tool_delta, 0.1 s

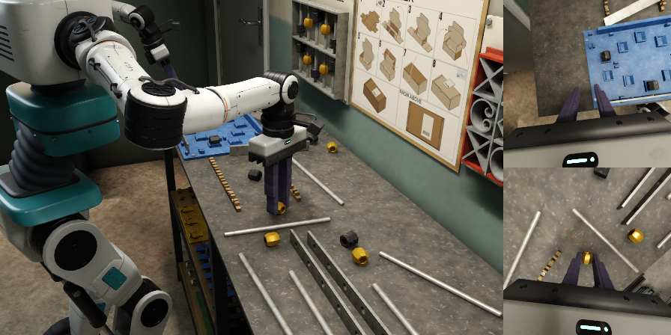R 44 530 915, 0 100 0, -68 -1 -73, 26. L -247 468 1565, 36 93 11, 29 0 -96, 36. Base. Camera 552, -1 43 90, 100 2 0

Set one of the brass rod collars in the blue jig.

R500500500500500500474 B500500500
